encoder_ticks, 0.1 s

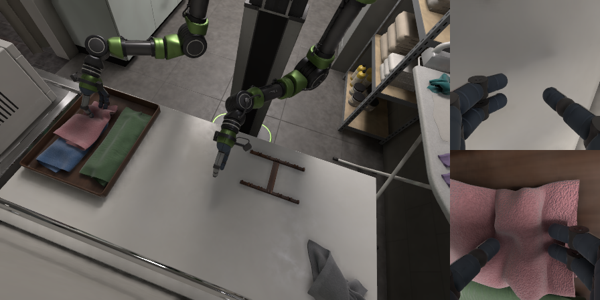R joints 53 4 94 49 -65 118, 462 -551 888, 31 -1 -95, -95 -1 -31, 50, tips 0 -35 145, 12 32 146, -12 31 145. L joints -38 -3 101 -57 -45 -120, 551 -5 927, 56 -1 -83, 83 0 56, 37, tips 0 28 145, 12 -26 146, -12 -26 146. Torso joints 694. Base. Camera 859 59 1628, -48 -8 -87, -32 94 9
2654,2097,3121,2601,1308,3393,50,0,-35,145,12,32,146,-12,31,145,1615,2015,3202,1399,1540,682,37,0,28,145,12,-26,146,-12,-26,146,694,0,0,2048

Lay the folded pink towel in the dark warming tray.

2665,2090,3126,2608,1301,3385,59,0,-34,145,12,41,146,-12,41,146,1615,2014,3201,1398,1540,682,37,0,27,145,12,-26,146,-12,-26,146,694,0,0,2048
